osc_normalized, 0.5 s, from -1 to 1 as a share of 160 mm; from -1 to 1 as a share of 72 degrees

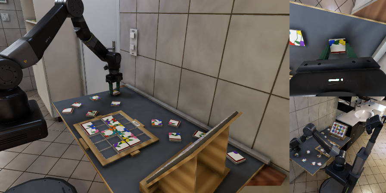R 633 155 38, 0 0 -100, 96 28 0, 51. Base. Camera 98 -869 500, 56 72 -40, 80 -60 4

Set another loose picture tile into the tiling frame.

[-0.107, -0.329, 0.232, -0.001, 0.000, 0.132, 0.17, 0.000, 0.000, 0.000]
